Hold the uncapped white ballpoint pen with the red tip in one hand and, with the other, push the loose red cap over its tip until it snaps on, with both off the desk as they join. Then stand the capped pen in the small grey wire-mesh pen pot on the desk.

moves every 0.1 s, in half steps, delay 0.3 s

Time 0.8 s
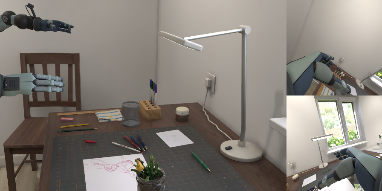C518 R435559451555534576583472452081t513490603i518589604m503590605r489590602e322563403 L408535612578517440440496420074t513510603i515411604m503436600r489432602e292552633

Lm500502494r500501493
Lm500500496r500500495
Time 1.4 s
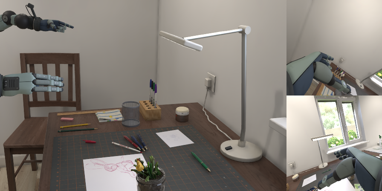C518 R435558451555534576583472452081t513490603i518589604m503590605r489590602e322563403 L408535612578517440440496420061t513511603i513411604m505464564r491467557e292551633

Ri497500500m502462463r502455456
Rm502482471
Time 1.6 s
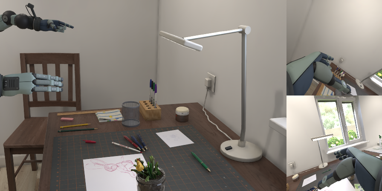C518 R435558451555534576583472452081t513490603i517589604m503581605r489585603e322563403 L408535612578517440440496420061t513511603i513411604m505463563r491467556e292551633

Rm501495487r501495479
Rm500498494
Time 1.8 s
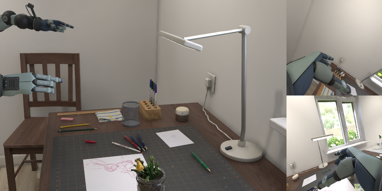C518 R435558451555534576583472452065t513490603i514589604m504546586r490545590e322563403 L408535612578517440440496420061t513511603i513411604m505463563r491467556e292551633

Rm500500496r500500495
R498504500 L498504500
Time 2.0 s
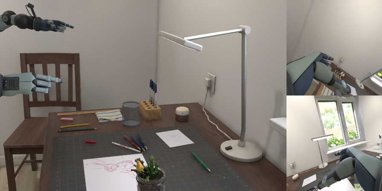C518 R435558451555534576583472452061t513490603i513589604m505537568r491534562e322563403 L408535612578517440440496420061t513511603i513411604m505463563r491467556e292551633

R498516500e500518500 L498516500e500518500
R500532498e500534500 L498532498e500534500
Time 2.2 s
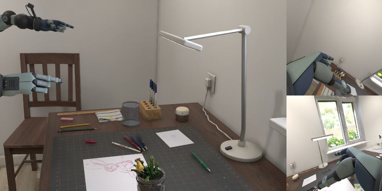C518 R435558451555534576583472452060t513489603i513589604m505536565r492533559e322563403 L408535612578517440440496420061t513511603i513411604m505463563r491467556e292551633

R500544498e500544500 L498544498e500544498
R500552500e496548503 L500552500e495548497
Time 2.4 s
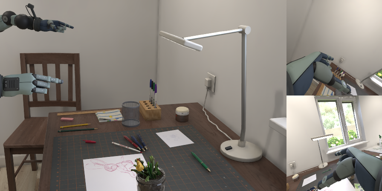C518 R435559451555534576583472452061t513489603i513589604m505537563r491533556e322563403 L408536612578517440440496420061t513511603i513411604m505463563r491467556e292552633

R498548500e498546502 L500550500e498546498
R498542500e498542500 L498542500e500544500
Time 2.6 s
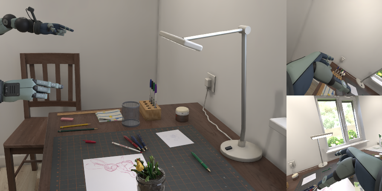C518 R435564451555534576583472452061t513489603i513589604m505537563r491533555e322567403 L408540612578517440440496420061t513511603i513411604m505463563r491467556e292555633

R498542500e500542500 L498540498e500542500
R500540498e500542500 L498540498e500542500
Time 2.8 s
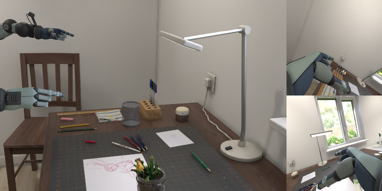C518 R435570451555534576583472452061t513489603i513589604m505537563r491533555e322572403 L408547612578517440440496420061t513511603i513411604m505463563r491467556e291560633

R500540498e500542500 L500540498e500540500
R498538500e500540500 L500536500e502538502
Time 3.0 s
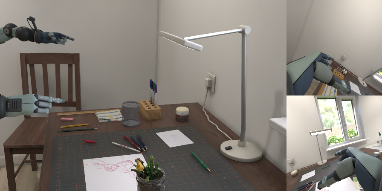C518 R435574451555534576583472452061t513489603i513589604m505537563r491533555e322577403 L408551612578517440440496420061t513511603i513411604m505463563r491467556e291565632

R498528500e503534495 L500528500e505534505
Re503520495 L498512500e505520503
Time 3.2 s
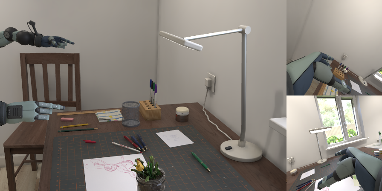C518 R435579451555534576583472452061t513489603i513589604m505537563r491533555e322581403 L408556612578517440440496420061t513511603i513411604m505463563r491467556e291570632

R500502498
hold
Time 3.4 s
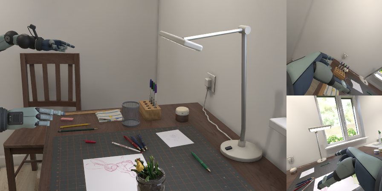C518 R435583451555534576583472452061t513489603i513589604m505537563r491533555e322586403 L408559612578517440440496420061t513511603i513411604m505463563r491467556e291574633

hold
hold
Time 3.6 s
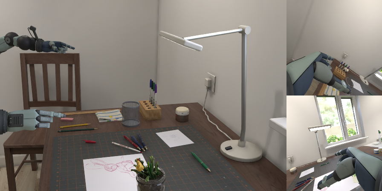C518 R435583451555534576583472452061t513489603i513589604m505537563r491533555e322588403 L408560612578517440440496420061t513511603i513411604m505463563r491467556e292577633

R506506509494496499500t500503501i500497501 L506508489507508496500t500497501i500503501
R513512522487490499500t500506501i500494501 L514516477515518493500t500494501i500506501
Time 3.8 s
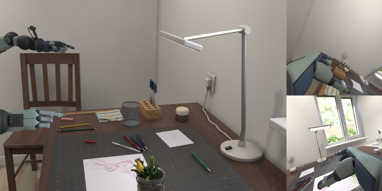C518 R435583451555534576583472452061t513489603i513589604m505537563r491533555e322588403 L408560612578517440440496420061t513511603i513411604m505463563r491467556e292576633

R523518534482482500500t500509500i499491499 L523524463523530491500t500491500i499509499
R529522543477478499500t500510495i500490494 L529530453528538488500t500490495i500510494
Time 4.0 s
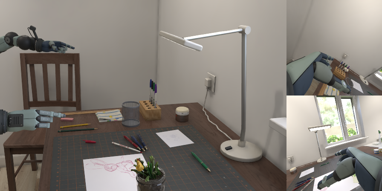C518 R435583451555534576583472452061t513489603i513589604m505537563r491533555e322588403 L408560611578517440439497421061t513511603i513411604m505463563r491467556e292576633

R532526546473478499500t500511490i500490490 L530532449532542485500t500489490i500510490
R530526547473478499500t500511487i500490488 L530534449532542485500t500489487i500510488
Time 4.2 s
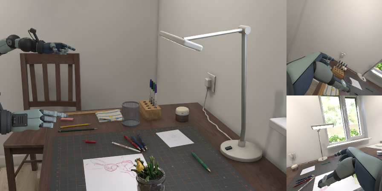C518 R437585454551538577585469458055t513493604i513584605m505537563r491533555e325588401 L410563608573519435433504426055t513507604i513416605m505463563r491467556e292577633

R530524547473476499500t500510490i500491491 L530534449532542485500t500490490i500509491
R531524549473476499500t500510494i500490495 L529532451532542485500t500490494i500510495
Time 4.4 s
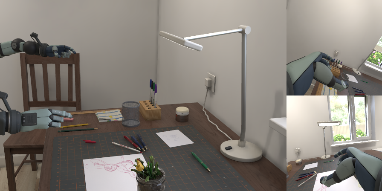C518 R440588459545545577588465469044t513500602i513577602m505537563r491533555e332586399 L413566602564524427423515438044t513500602i513423602m505463563r491467556e295575634

R531524549473476499500t501510498i501490499 L529532451532540487500t501490498i501509499
R529524549475476497500t501506499i501495500 L529534451532540487500t500493499i501506499m500500499r500500499
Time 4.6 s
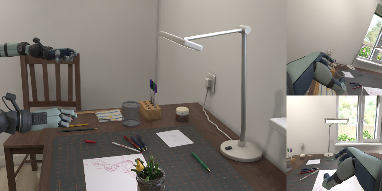C518 R443591464538553576591463480034t513507594i513570594m505537563r491533555e340582396 L416570597553530421415526453034t513493594i513430594m505463563r491467556e299571637

R529524549475476497500i501496500 L528534449532540485500t500501500i500501500r500499500
R528526547473478499500i500498500 L530532447532540485500t500499500i500501500
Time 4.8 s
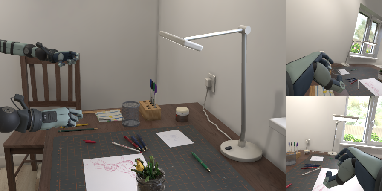C518 R447594469531560573592462492025t513513591i513565591m505537563r491533555e350577394 L419574591542537417411536471025t513487591i513435591m505463563r491467556e307561641

R528524547473478499500 L530530447532542485500
R529524549473476499500t500502500 L530530447532542487500m500500501
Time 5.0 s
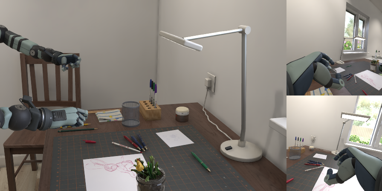C518 R450597474525567570592461504019t514517591i514561591m505537563r491533555e360569393 L422578586531546417410542490019t513483591i514439591m505463562r491467555e318548642

R529524551473476499500t500501500i501498500 L530532447532540487500t500494498i501507498m500501500r500500499
R527524552473476497500t500506499i501493498m500500498r500501498 L527532445532540485500t501486495i502515494m500500497r500500497
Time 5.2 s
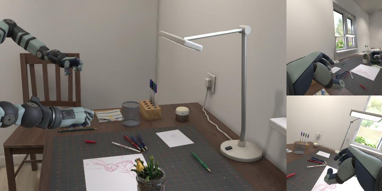C518 R453600479520574564591462516018t514518590i514559591m505537563r491533555e371556395 L426582579521555419412548509020t513484591i514439591m505463562r491466555e330541640

R527524550475476497500t500501500i500501500m500500499r500501500 L527530445532542485500t500499500i500501500m499500500r500501500
R527524550475476499500i499502500 L527530445534542487500i499495502m500500501
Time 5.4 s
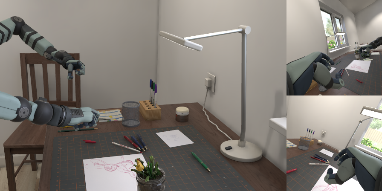C518 R457603484514580558589464528017t514518590i514559591m505537563r491533555e383544401 L429586574512563423418549528018t513482591i514440591m505463562r491466556e342537637

R529526549473478499500m500500501r500500501 L529532445534540487500m500500502
R529524551473478497500 L529532445532540485500t500504501
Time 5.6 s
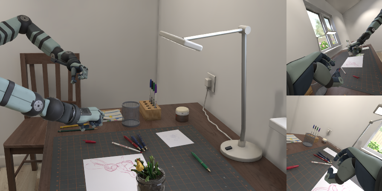C518 R460606489510586551586467540013t514521590i515555591m505537562r491534554e392538409 L432590568504571430426550546006t514475588i515449588m505464561r491466554e352535632

R527526552473476497500 L527532445532540485500
R527526552473476499500 L527532445534540487500i500499500
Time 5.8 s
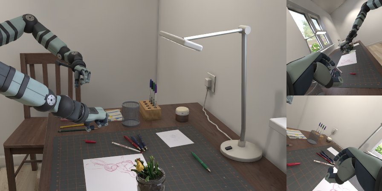C518 R463609495506590543582471550014t514520590i514558591m505537562r491534555e399535417 L435594562497580440438546563012t514478590i514443591m505464562r491467555e361533626

R529528549473478499500 L527532443534540487500
R529530549475478497500 L527532443534542485500
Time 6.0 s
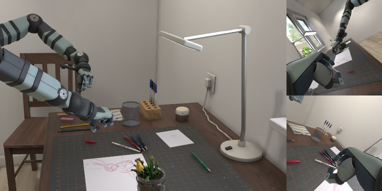C518 R467612500503594534577476560015t514520590i514559591m505537562r491534555e405532426 L438598556494586450451541577015t514480590i514441591m505464562r491467555e370533619

R530540547475478497500 L527534445532542485500
R529546543475478499500 L526534446532540487500
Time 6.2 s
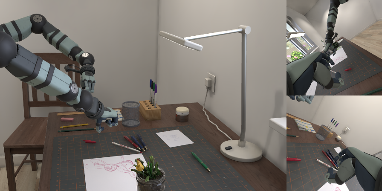C518 R470616505500597525571483568015t514520590i514559591m505537562r491534555e410532435 L441602550491592462465533588016t514481590i514441591m505464562r491467555e377532610

R523546534481482498500 L521528453528534488500
R517542521487488499500 L516522460524528489500
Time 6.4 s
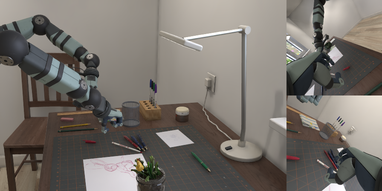C518 R473620510499599516565489575015t514520590i514559591m505537562r491534555e413532444 L444606544492597475482523596016t514481590i514440591m505464562r491467555e383532601

R508534511492494500500 L510514471517520492500
R505524503496498499500 L506510480511514496500
